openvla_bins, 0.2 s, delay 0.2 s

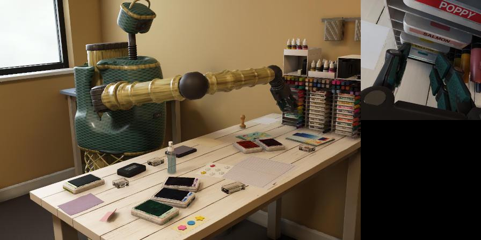R 544 -72 2003, 48 62 62, 70 15 -69, 46. Base. Camera 542, -3 -97 -24

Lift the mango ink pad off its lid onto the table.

108 134 109 128 128 128 104 128 128 128
